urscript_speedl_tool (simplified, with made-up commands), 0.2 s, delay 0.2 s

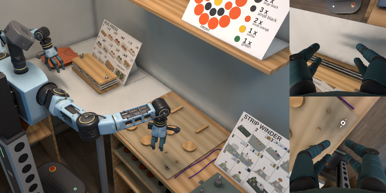R 76 1114 1036, 0 100 0, -25 0 -97, 30, tips 18 -23 131, 19 23 131, -19 23 131, -19 -23 131. L -519 1098 1631, 25 95 -18, -71 31 63, 77, tips 19 47 131, 19 -47 131, -19 -47 131, -19 47 131. Base. Camera 1257, 1 63 78, 100 -1 0

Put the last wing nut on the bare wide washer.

right: speedl(in_tool([0.064, 0.045, 0.132, 0.00, 0.00, 0.00]), a=5)
right: rq_move(188)
right: set_thumb([0.000, 0.000, 0.000])
right: set_index([0.000, 0.000, 0.000])
right: set_middle([0.000, 0.000, 0.000])
right: set_ring([0.000, 0.000, 0.000])
left: speedl(in_tool([0.000, 0.000, 0.000, 0.00, 0.00, 0.00]), a=5)
left: rq_move(78)
left: set_thumb([0.000, 0.000, 0.000])
left: set_index([0.000, 0.000, 0.000])
left: set_middle([0.000, 0.000, 0.000])
left: set_ring([0.000, 0.000, 0.000])
set_base([0.000, 0.000, 0.00])
